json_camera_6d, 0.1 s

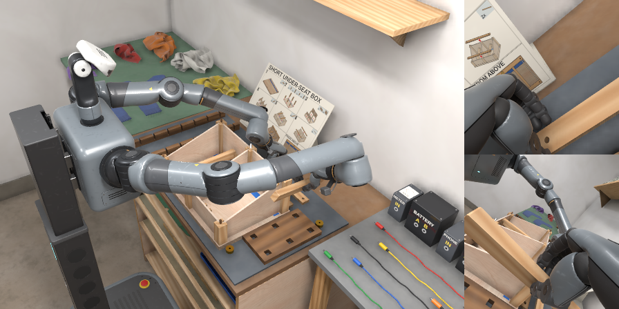R 211 88 1364, -21 59 78, -55 -73 41, 13, tips 16 32 123, 25 61 124, 6 62 124, -14 43 56. L 172 50 1818, -7 81 59, -82 29 -49, 35, tips 7 0 123, 24 -50 123, 6 -53 123, -12 -33 68. Base. Camera 1196, 1 -78 -62
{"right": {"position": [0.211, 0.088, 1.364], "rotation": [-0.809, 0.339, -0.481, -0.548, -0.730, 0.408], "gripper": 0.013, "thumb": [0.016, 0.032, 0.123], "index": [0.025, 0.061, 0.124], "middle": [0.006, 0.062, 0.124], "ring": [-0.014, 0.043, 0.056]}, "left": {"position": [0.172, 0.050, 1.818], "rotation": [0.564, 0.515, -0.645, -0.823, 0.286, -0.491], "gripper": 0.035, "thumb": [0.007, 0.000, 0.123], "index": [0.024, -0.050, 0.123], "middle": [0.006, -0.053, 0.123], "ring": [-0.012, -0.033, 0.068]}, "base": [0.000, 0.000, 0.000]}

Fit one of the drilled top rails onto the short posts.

{"right": {"position": [0.211, 0.087, 1.364], "rotation": [-0.809, 0.339, -0.481, -0.548, -0.730, 0.408], "gripper": 0.000, "thumb": [0.019, 0.061, 0.110], "index": [0.024, 0.048, 0.119], "middle": [0.006, 0.045, 0.116], "ring": [-0.013, 0.042, 0.056]}, "left": {"position": [0.171, 0.051, 1.820], "rotation": [0.562, 0.520, -0.643, -0.824, 0.288, -0.487], "gripper": 0.032, "thumb": [0.016, -0.005, 0.125], "index": [0.024, -0.053, 0.124], "middle": [0.006, -0.053, 0.123], "ring": [-0.013, -0.033, 0.068]}, "base": [0.000, 0.000, 0.000]}
